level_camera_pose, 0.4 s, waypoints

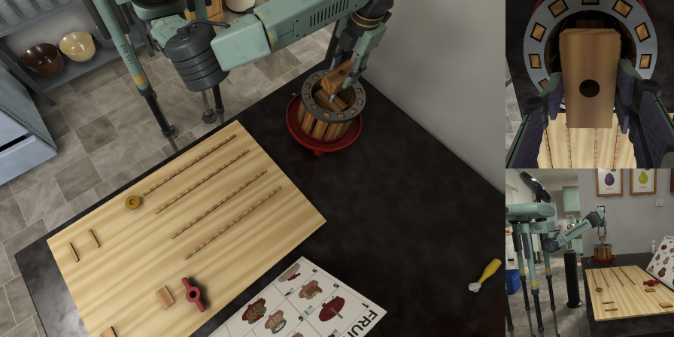R 232 536 510, 0 100 0, 61 0 -79, 45. Base. Camera 1551, 0 91 41, 100 0 0
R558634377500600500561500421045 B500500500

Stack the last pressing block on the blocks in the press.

R558638377500600500561500421036
